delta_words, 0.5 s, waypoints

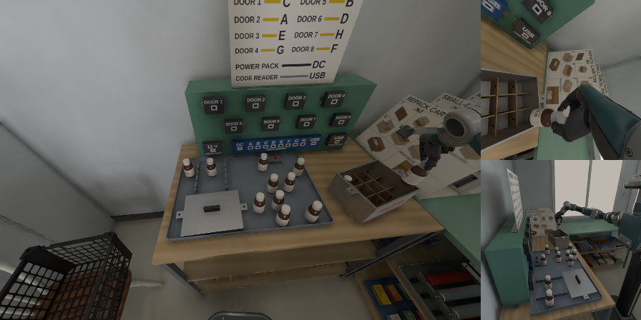R 578 352 359, 34 93 -16, 41 1 91, 12, tips 16 27 124, 15 63 125, 7 45 63, -11 43 56, -22 42 51. Base. Camera 578, 0 69 73, 100 0 0

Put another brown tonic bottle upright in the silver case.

R right 11 up 1 near 2 tipaway 0 close 12t502522493i503479492r500500500l501499501 B500500500
